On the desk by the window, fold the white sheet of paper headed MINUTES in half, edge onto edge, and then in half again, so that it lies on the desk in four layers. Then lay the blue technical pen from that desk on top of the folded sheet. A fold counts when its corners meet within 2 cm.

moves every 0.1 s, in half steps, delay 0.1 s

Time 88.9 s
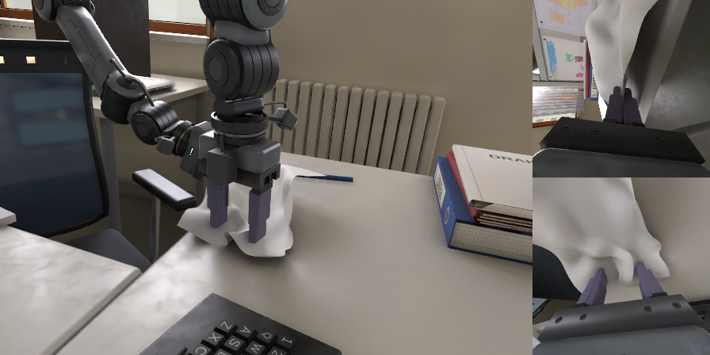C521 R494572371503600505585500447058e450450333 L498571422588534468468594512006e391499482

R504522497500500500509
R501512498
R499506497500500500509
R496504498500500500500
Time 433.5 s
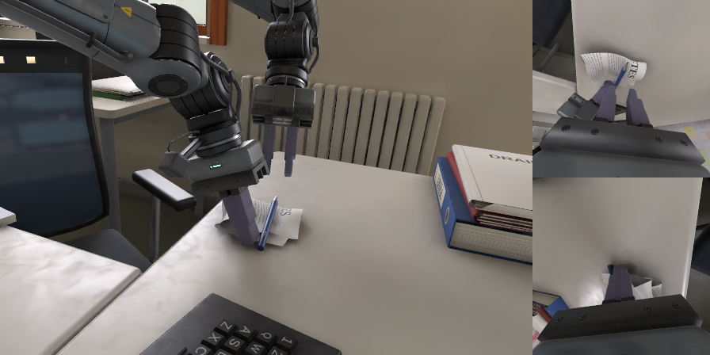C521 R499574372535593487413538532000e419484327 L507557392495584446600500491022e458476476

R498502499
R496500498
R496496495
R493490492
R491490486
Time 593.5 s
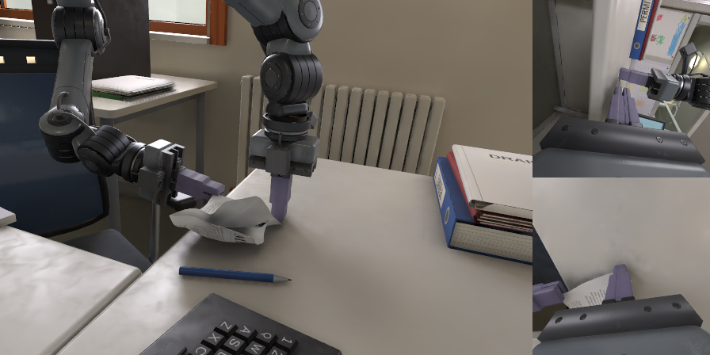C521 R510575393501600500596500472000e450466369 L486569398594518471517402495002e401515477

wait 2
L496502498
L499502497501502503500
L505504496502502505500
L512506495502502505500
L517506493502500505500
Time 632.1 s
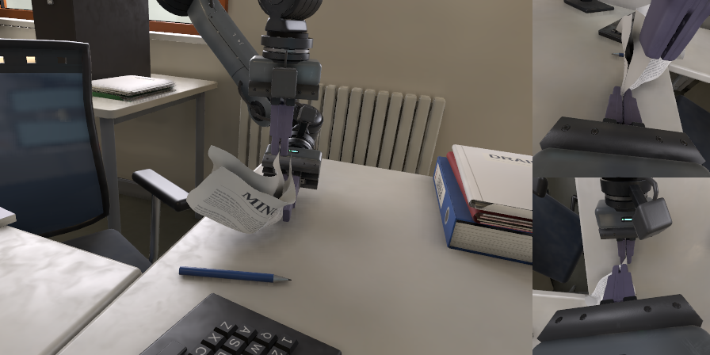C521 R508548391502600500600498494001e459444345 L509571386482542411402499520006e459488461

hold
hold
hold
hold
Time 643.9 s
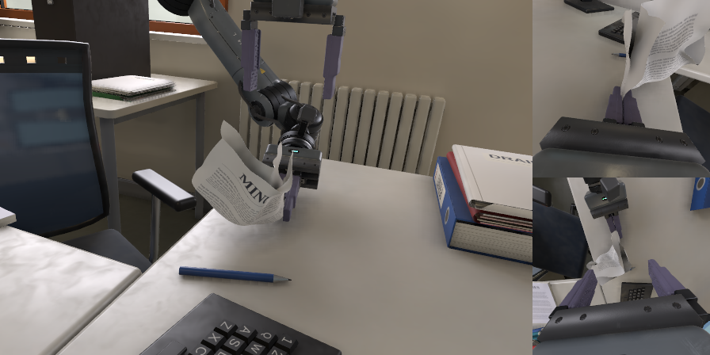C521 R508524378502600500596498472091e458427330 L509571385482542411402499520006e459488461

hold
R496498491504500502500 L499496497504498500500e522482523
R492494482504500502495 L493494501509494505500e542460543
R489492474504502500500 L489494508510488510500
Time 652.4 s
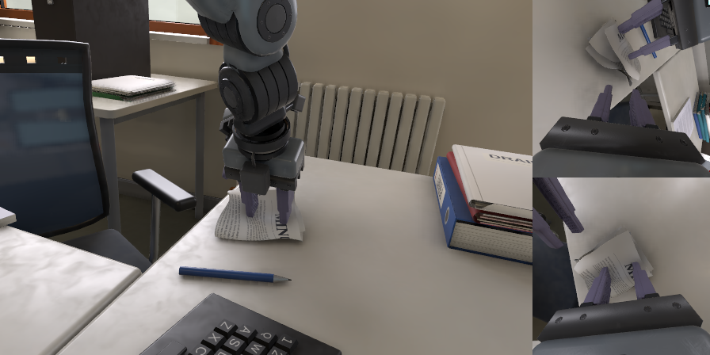C521 R505569382513591539595500469040e447461318 L492566405489565425431440458040e472463500

L511488533490472535507
R500500500 L515490531489476533500
L523490528488480530507
L532492524488482530500
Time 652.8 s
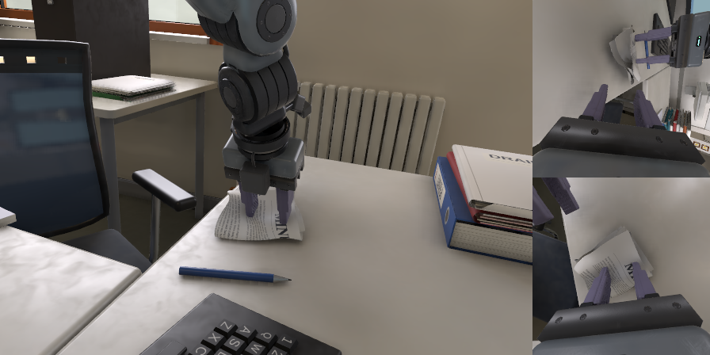C521 R505569382513591539595500469040e447461318 L496563412489556418458422453054e467466508

L540492519488484530506
L541494508490486527500
L542496502492488523505
L540498494493490517500
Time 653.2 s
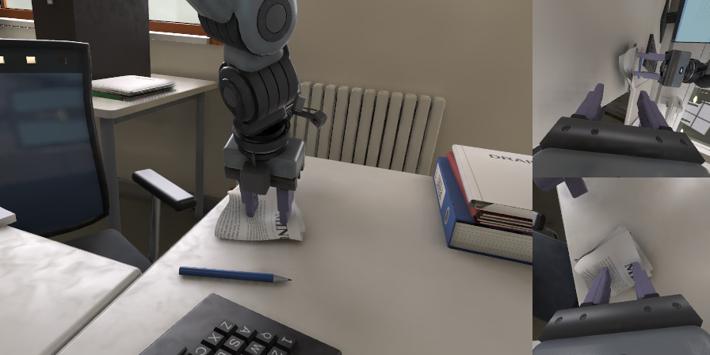C521 R505569382513591539595500469040e447461318 L504562416488546412482412456065e465470507

L538500489495494513503
L537500486496496512500
L537500486496496507500
L532500488497496505500
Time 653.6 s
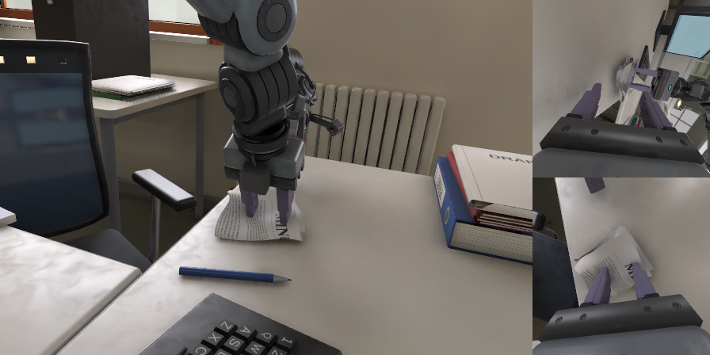C521 R505569382513591539595500469040e447461318 L513562414487542410493409459068e466474499

L521500491
L512500495
L505500498498500499503
hold
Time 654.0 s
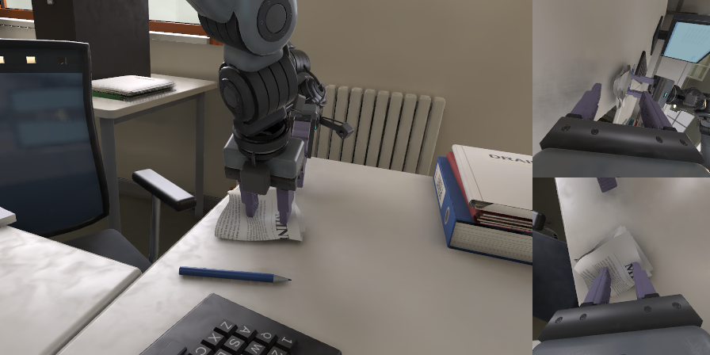C521 R505569382513591539595500469040e447461318 L517562412488540409495409460068e467476493

hold
hold
hold
hold
L497500496504498500487
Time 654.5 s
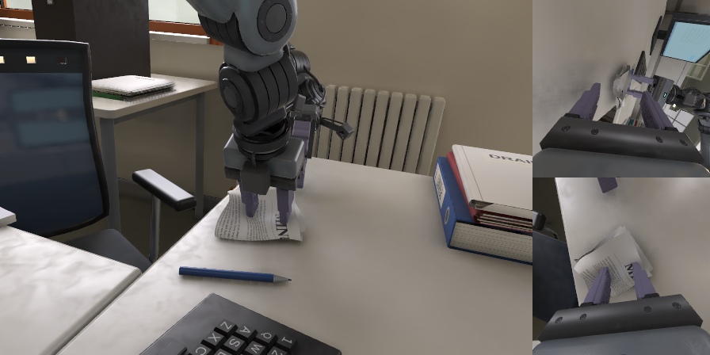C521 R505569382513591539595500469040e447461318 L517562412488540409495408461071e467477493

L496502491512496499475
L493504487514494499500
L489506483518492501464
L487508482521490500500
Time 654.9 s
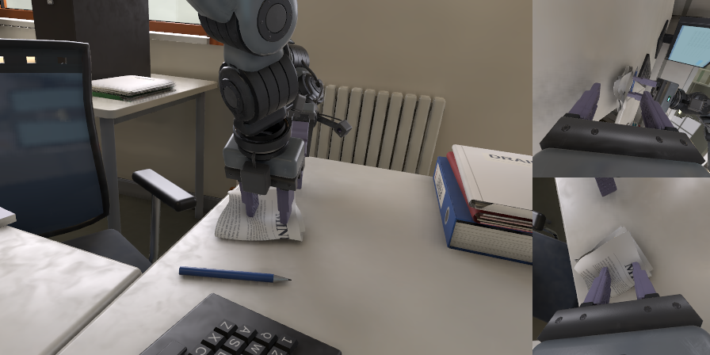C521 R505569382513591539595500469040e447461318 L516562410491547412496412453066e467474495

L488508480521488500465
L489508478521488500500
L489506478521488500482e512478499
L488506480522490498500e511480497
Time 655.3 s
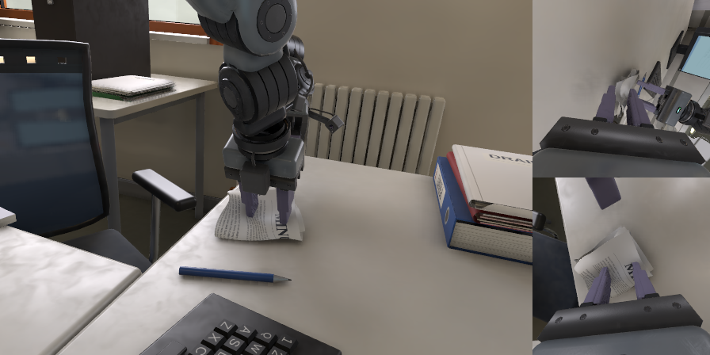C521 R505569382513591539595500469040e447461318 L513564405498561421501421439017e469470498

L489506483519490499488e507488495
L490504485514492499500
L494504490512494499500
L498506492
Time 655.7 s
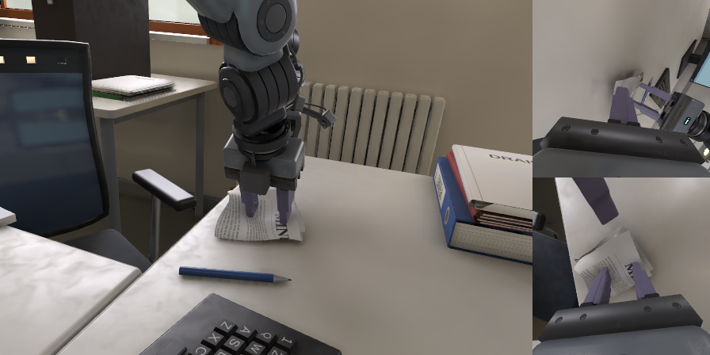C521 R505569382513591539595500469040e447461318 L511565402504570429504429430000e470467497

L500510491504498500500
L499516490504500500500
L499522488504500500500
L501524489
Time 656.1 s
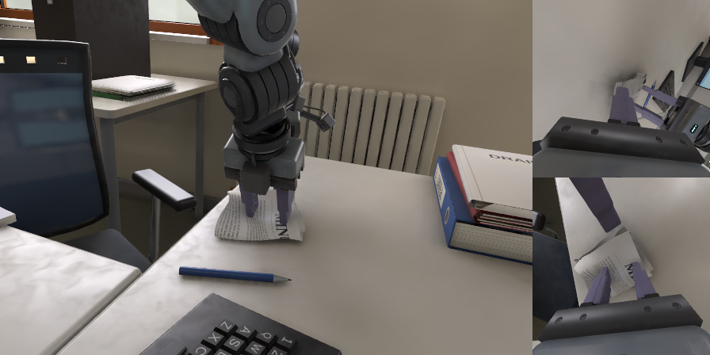C521 R505569382513591539595500469040e447461318 L510568399505573432505432427000e471468494

L501524489502500501500
L502520492
L501514494
hold
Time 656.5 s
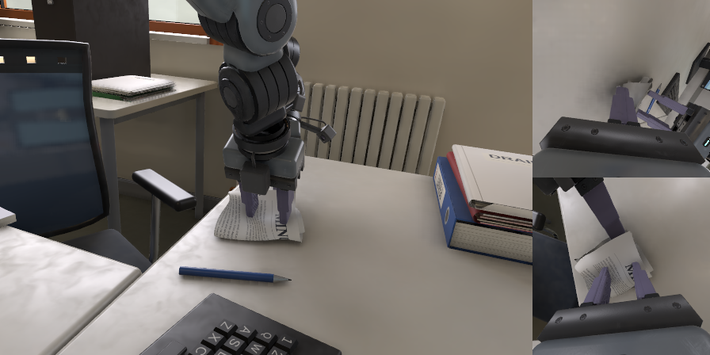C521 R505569382513591539595500469040e447461318 L511573397505574433506433426000e471471489

hold
hold
hold
L498504499
L500506500
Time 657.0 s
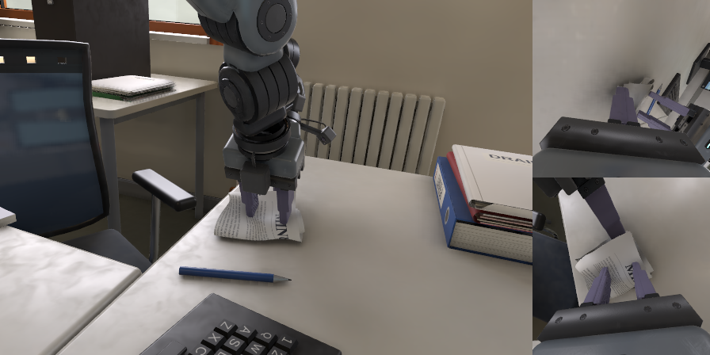C521 R505569382513591539595500469040e447461318 L511573397505574433506433426000e471471489

L501506498
R501502503
R500502504 L504502497
R499502506 L505502496
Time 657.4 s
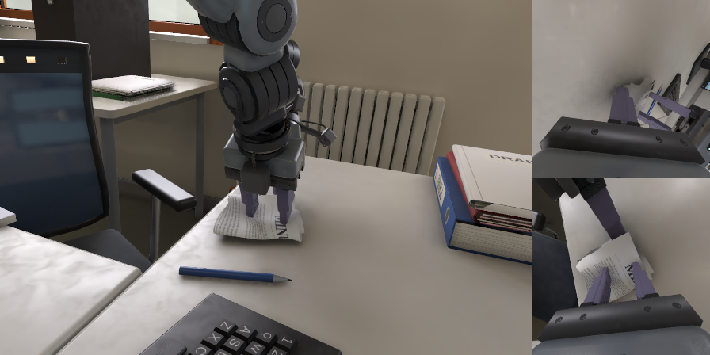C521 R505569382513591539595500469040e447461318 L511574397505574433506433426000e471472488

R499502506 L507502495
R502502505 L505502496
R500502504 L504502497
L504502497
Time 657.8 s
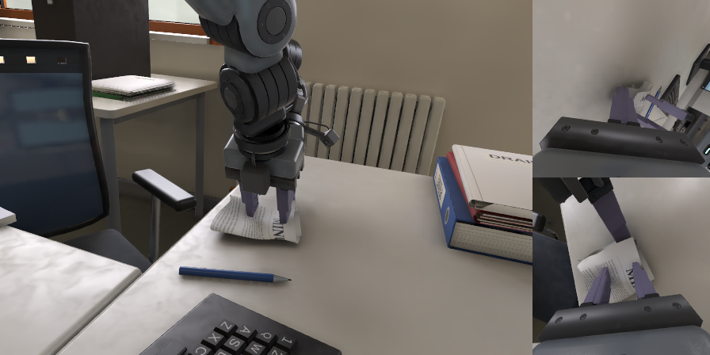C521 R505569384513591539595500469040e448462319 L512574396505574433506433426000e471472486

hold
hold
hold
R502500496500498500492
R502500492497496501490
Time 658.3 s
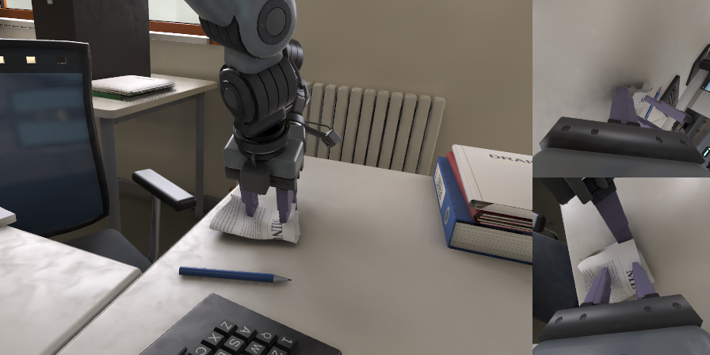C521 R505570384513591539595500469040e448462319 L513574396505574433506433426000e471472486

R505500487496494500490
R507498483495492502500
R506500481496492503500
R509502480495490502478
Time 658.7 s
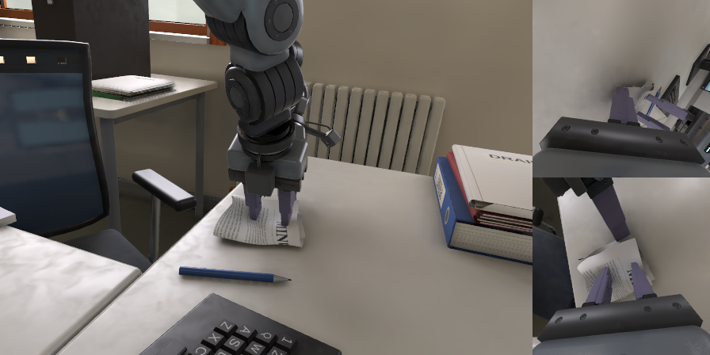C521 R506569381511592538596500473030e449461321 L513574396505574433506433426000e471472486

R511502476495488502500
R517500477495488502470
R515502476495490502500
R513506480496490500500
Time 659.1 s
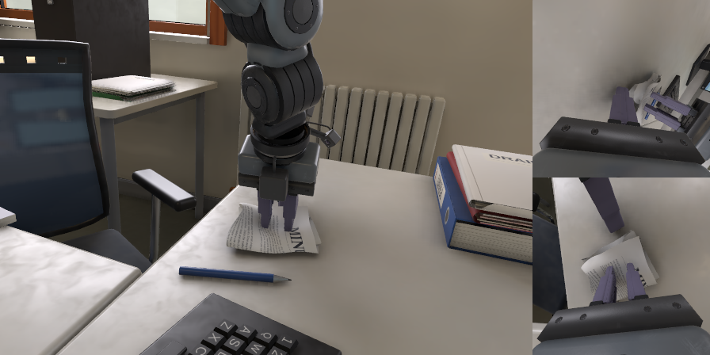C521 R509570376507593535598500481014e451459324 L513574396505574433506433426000e471472486

R509510487
R503514495
R499518497
R501516498
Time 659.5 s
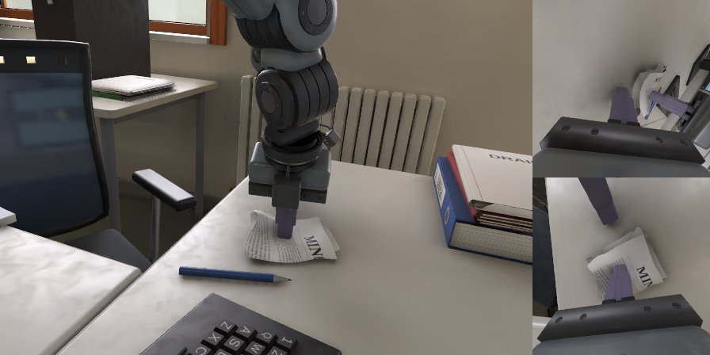C521 R511572373505594533599500485000e451460327 L513574396505574433506433426000e471472486

R501510503
R500504504
R500504509
R501504512
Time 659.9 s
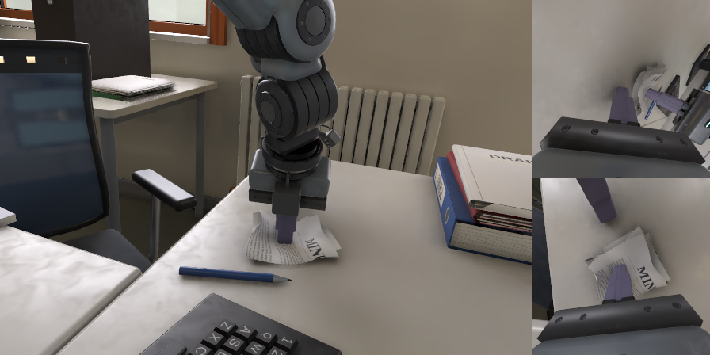C521 R511573374505594533599500485000e451461329 L513574396505574433506433426000e471472486

R499502511
R498504508
hold
R498502504
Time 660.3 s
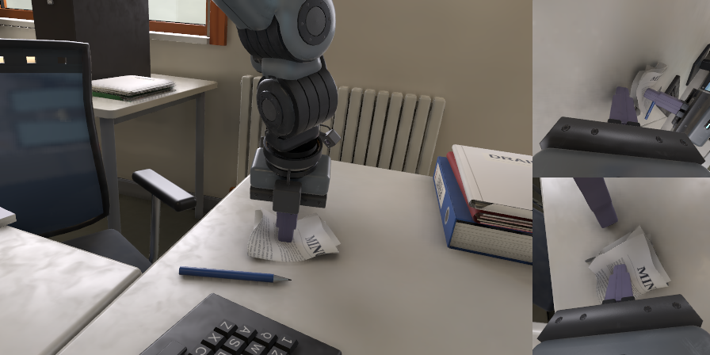C521 R512574376505594533599500485000e452462330 L513574396505574433506433426000e471472486

hold
hold
L499494502
L500488504498500499500
R494502503502500501500 L502482505496498500500
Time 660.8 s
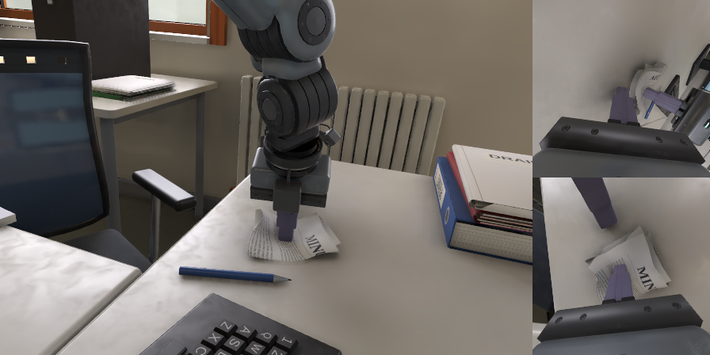C521 R512573376505594533599500485000e452462331 L513573396505574433506433426000e471472486

R488502505 L501480507493496501500
R484504505504500500500 L499478506492496498500
R481502506 L494478503492496498500
R478502506504500500500 L490480501491496500500
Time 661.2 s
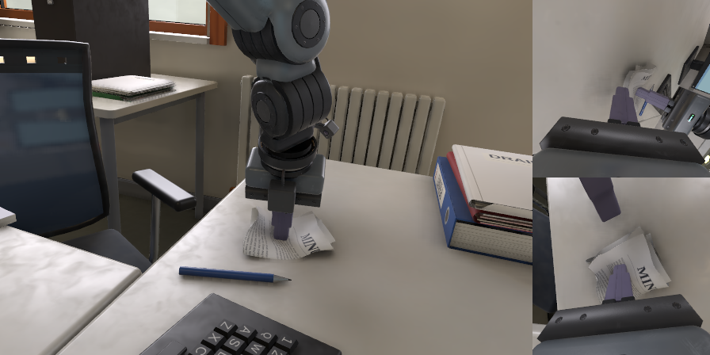C521 R510573377505593535599500485000e451462329 L513569397507570429507429430000e470471491

R476502510507500499500 L487480500491494500500
R475502509507500499500 L485482494489492499500
R476504507505500498500 L482484490489492499500
R476502507504500500500 L483490489491492500500
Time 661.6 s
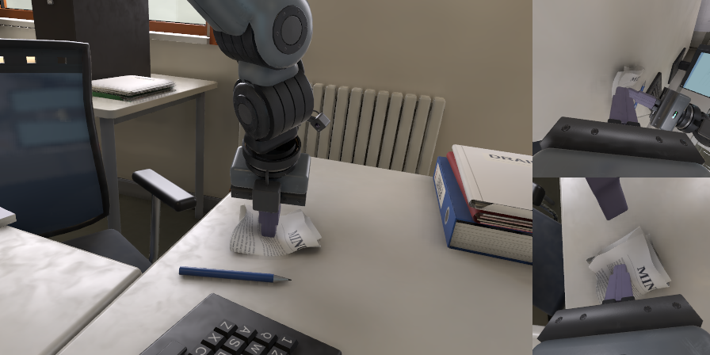C521 R505573378506592539599500486000e449462323 L510564396511565425510424436000e468471497

R476502510506500501500 L486496488494494499500
R477502508507500499500 L486502483494494499500
R478502506 L489506483
R484502505504500500500 L490510485496498500500
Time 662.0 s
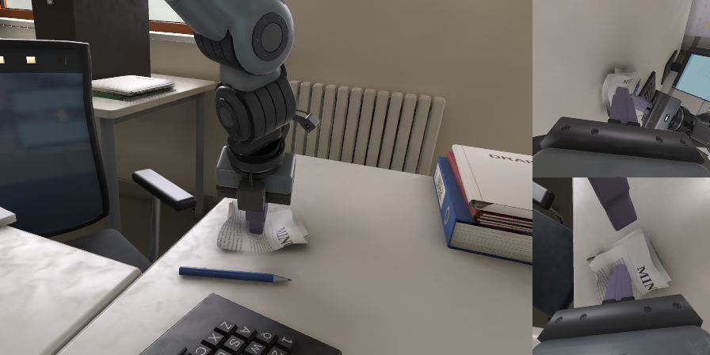C521 R501573380507590543599500485000e447462319 L507564393516561422513421440000e466474500

R488502505 L495508488
R492502502 L497506496500498500500
L498502499
hold
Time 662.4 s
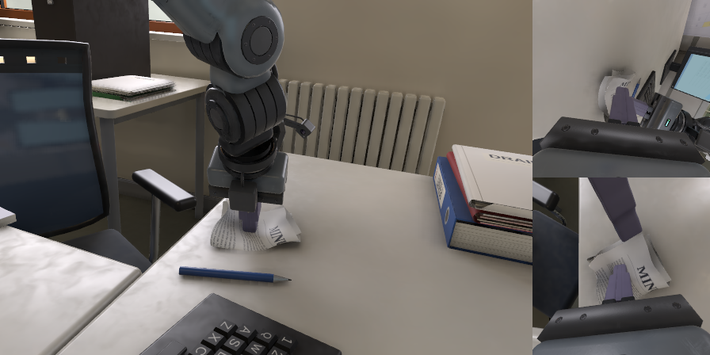C521 R499573381507589544599500486000e446463317 L506565391517560422513420441000e465476498

hold
L499506497500502500500
L500512496500504500500
L500518491500504500500
L499524488500504500500
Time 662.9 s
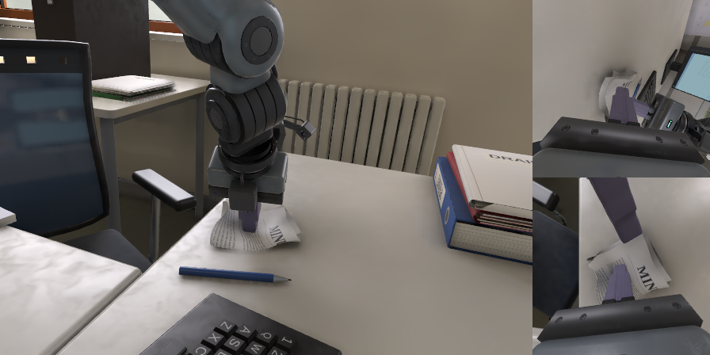C521 R499573381507589544599500486000e446463317 L506566391516560422512420441000e465476497

L499526490
L499526493
L499522497
L499516497
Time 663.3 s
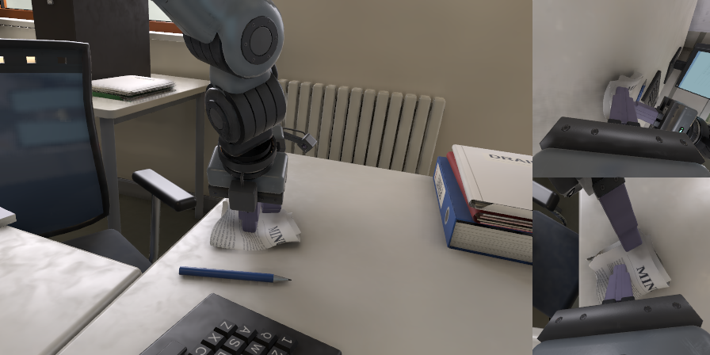C521 R499573381507589544599500486000e446463317 L506572389514560421511420441000e465479492

L498508499
hold
hold
R498494499
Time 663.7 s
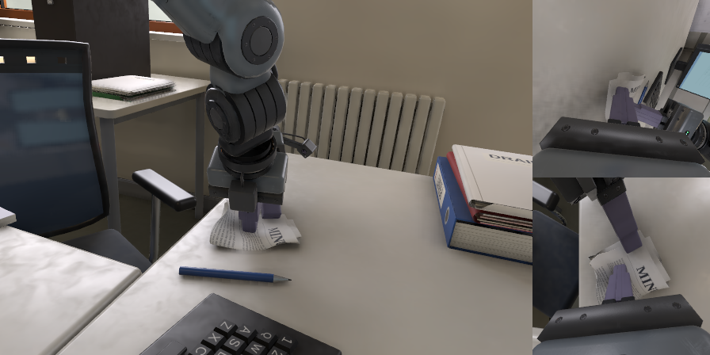C521 R499573381506589544599500486000e446463317 L506573388514560421511420441000e464481491

R498482499497500501500
R500472496496500500500
R501468494493500501500
R500472487490500501500
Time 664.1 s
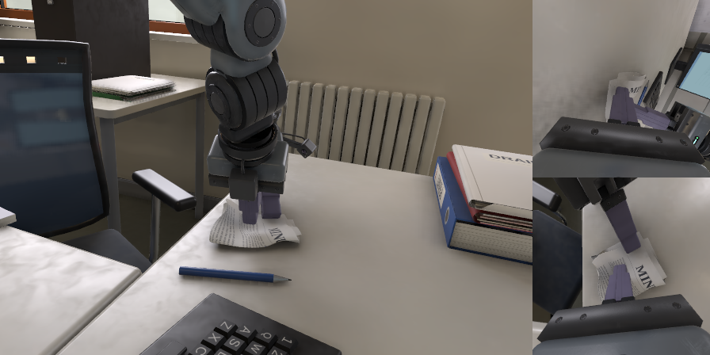C521 R499569380506590542599500485000e446460315 L506573388514560421511420441000e464481491

R504474484487498502500
R506482476485494503500
R510486473485492503500
R509492475487492502500
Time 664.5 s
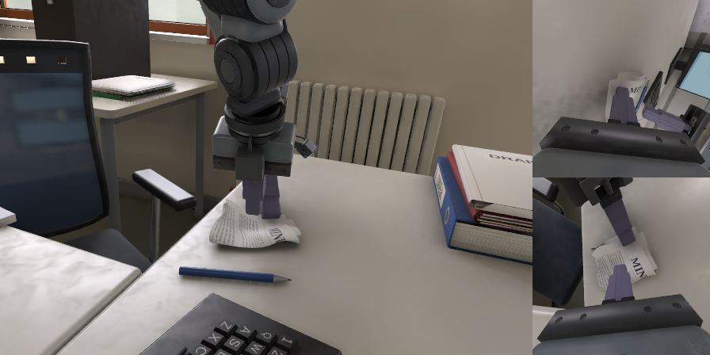C521 R500564376504594533599500488000e449454315 L506573388514560421511420441000e464481491

R509496480490492501500
R504498488493496501500
hold
R498502499
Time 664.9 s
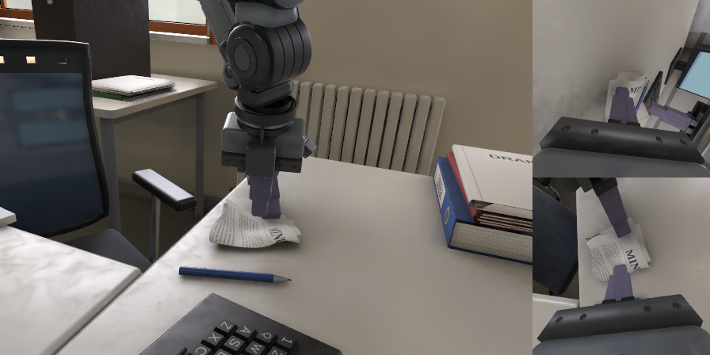C521 R501563372502596527600500492000e451451318 L506573388514560421511420441000e464481491

hold
hold
R507502504503496499500
R516504504504490500500
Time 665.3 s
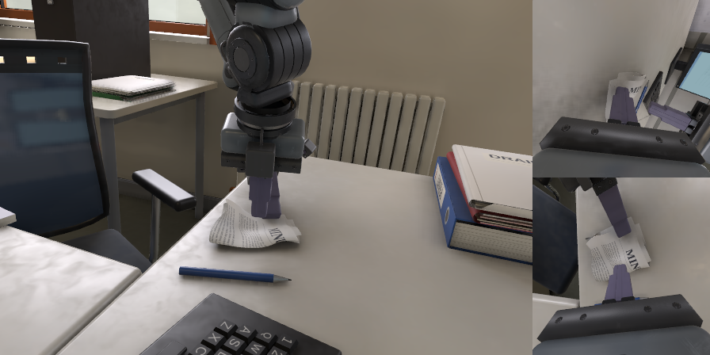C521 R501563372502596527600500493000e451452318 L506573388514560421511420441000e464481491

R524508506504486500500
R527512508504484500500
R527520508506484501500
R524524506507484499500
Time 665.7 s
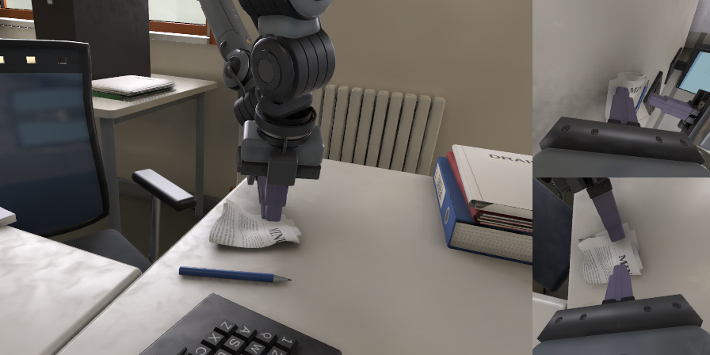C521 R507565374498595531600501504000e453453324 L506573388514560421511420441000e464481491

R516530504504488500500
R510534503503492499500
R505530503
R500520500
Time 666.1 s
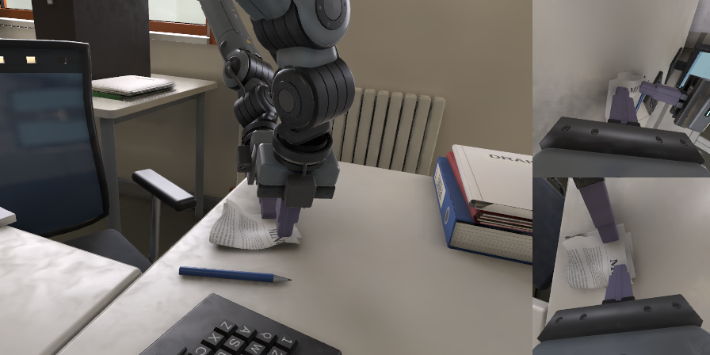C521 R510572375496594534599500512000e454459335 L506573388514560421511420441000e464481491

R498510499 L498498504
L497490505
L496480507
L496472507e510478519
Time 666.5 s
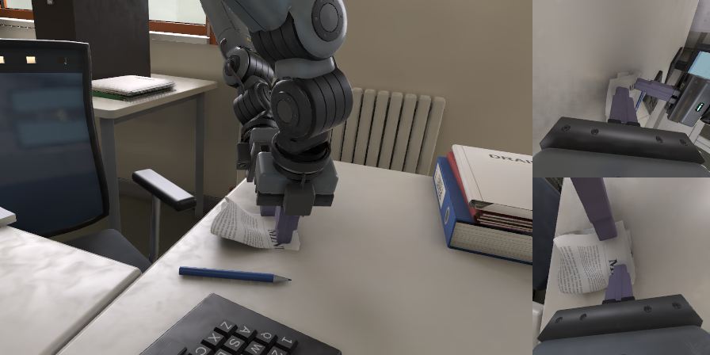C521 R510574375496594534599500512000e453461337 L506572389514560421511420441000e464480492

R500502500 L489468503
L482468499
L474476497502502501500
L471484495504502500500
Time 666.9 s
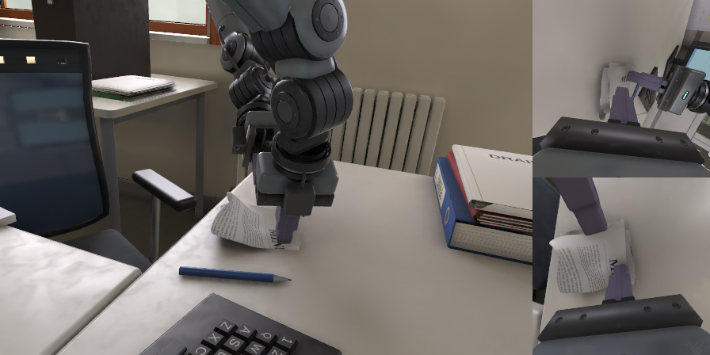C521 R510574375496594534599500512000e453461337 L503565390514560422511420441000e466476497

L468496492506500501500
L469506490506500501500
L479516489
L490522493502500501500
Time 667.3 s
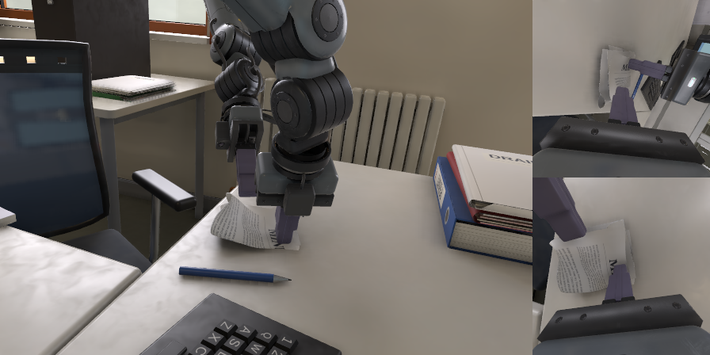C521 R510574375496594534599500512000e453461337 L496565388513564424511423437000e466475498

L496524495
L496520498
L500512500
hold
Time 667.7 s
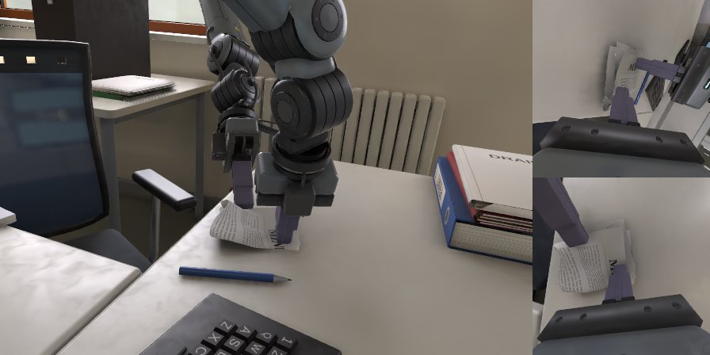C521 R510574375496594534599500512000e453461337 L495569387513564424512423437000e465477496

hold
hold
R500494500
R499486497
R499478497 L500502500
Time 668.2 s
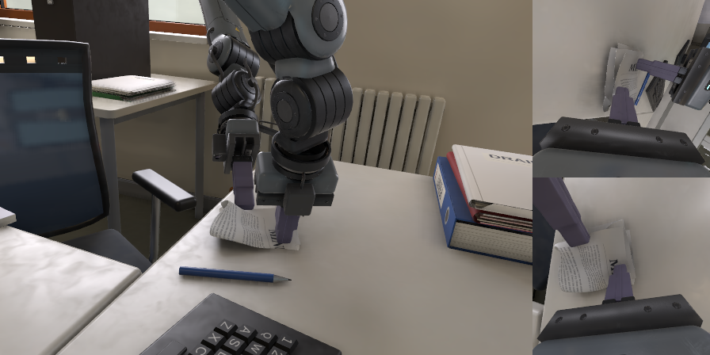C521 R510573375496594534599500512000e453461336 L496569387513564424512423437000e465478495

R499472497 L499504502
R499468502497502501500 L498508504
R500468504497506501500 L500510504
R500468509496510500500 L500508504
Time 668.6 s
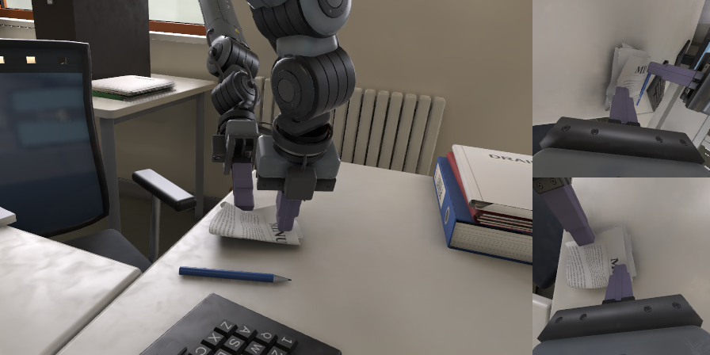C521 R510567374496594533599500511000e454456332 L495570387513564424512423437000e465478495

R497470510493514501500 L498510504
R497474514491518500500 L499510502
R497478514490520501500 L497508501
R498482512493516501500 L500506500
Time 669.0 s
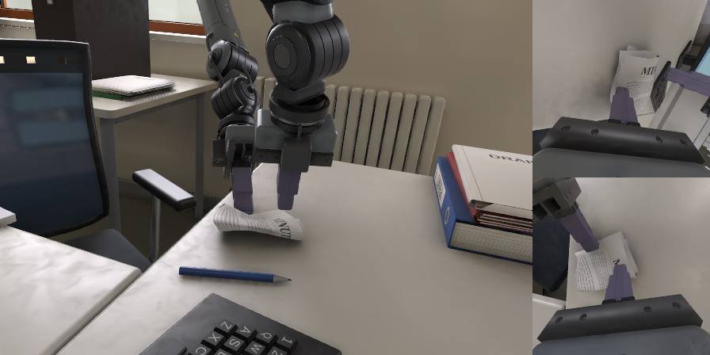C521 R510561377500596528600500501000e454451328 L495572388513564424512423437000e464479495

R499486511494512499500 L500506500
R499492506 L500504500
hold
hold
